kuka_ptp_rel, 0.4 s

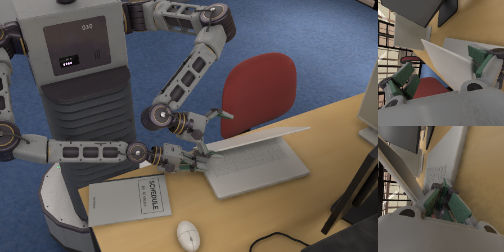R joints 61 15 -92 87 25 -11 128, 557 255 31, 35 88 -32, -12 -30 -95, 0. L joints 104 31 -116 96 56 -116 79, 624 294 192, 24 85 -46, 48 -52 -71, 112. Torso joints 210. Camera 1428 -229 1013, -69 35 -63, 45 90 0

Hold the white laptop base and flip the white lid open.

R: PTP_REL {A1 -0.03, A2 0.05, A3 0.05, A4 0.08, A5 -0.04, A6 -0.07, A7 0.00}
L: PTP_REL {A1 8.41, A2 1.44, A3 -3.74, A4 -1.08, A5 22.27, A6 1.76, A7 14.90}
